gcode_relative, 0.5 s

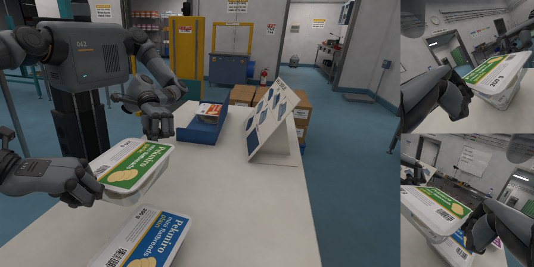R 626 -380 182, 17 44 -88, 79 47 39, 0, tips 24 44 81, 23 47 124, 6 44 75, -13 41 67. L 574 -163 183, 37 -34 -87, -87 20 -45, 0, tips 24 -44 81, 23 -47 124, 6 -44 75, -13 -40 67. Base. Camera 980 -556 476, -51 76 -42, 82 57 3

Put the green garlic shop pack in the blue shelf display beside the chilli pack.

T1 G91 G1 X46.8 Y69.6 Z43.4 A-0.2 B0.1 C0.0 S0.0
T1 M100 (index) 0.2 1.3 -0.2
T2 G91 G1 X46.7 Y70.7 Z43.6
